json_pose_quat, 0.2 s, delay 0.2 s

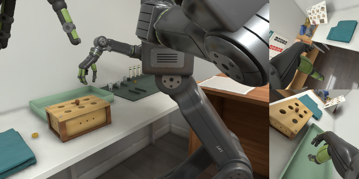R 449 -175 912, 0 0 -100, 54 84 0, 37, tips 15 21 125, 24 72 125, 6 72 125, -10 40 66, -21 39 60. L 203 481 1174, -1 0 -100, -94 -34 1, 96, tips 15 12 123, 21 -106 124, 4 -106 125, -13 -107 122, -28 -104 102. Base. Camera -26 768 1192, 22 -92 -31, -97 -22 -3
{"right": {"position": [0.449, -0.175, 0.912], "rotation": [0.000, 0.283, 0.959, 0.000], "gripper": 0.037, "thumb": [0.015, 0.021, 0.125], "index": [0.024, 0.072, 0.125], "middle": [0.006, 0.072, 0.125], "ring": [-0.010, 0.040, 0.066], "little": [-0.021, 0.039, 0.060]}, "left": {"position": [0.203, 0.481, 1.174], "rotation": [0.003, 0.818, -0.575, -0.002], "gripper": 0.096, "thumb": [0.015, 0.012, 0.123], "index": [0.021, -0.106, 0.124], "middle": [0.004, -0.106, 0.125], "ring": [-0.013, -0.107, 0.122], "little": [-0.028, -0.104, 0.102]}, "base": [0.000, 0.000, 0.000]}

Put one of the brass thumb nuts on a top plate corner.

{"right": {"position": [0.420, -0.272, 0.907], "rotation": [0.001, 0.399, 0.917, -0.004], "index": [0.024, 0.073, 0.125], "middle": [0.007, 0.073, 0.125], "little": [-0.022, 0.039, 0.059]}, "left": {"position": [0.202, 0.480, 1.175]}}
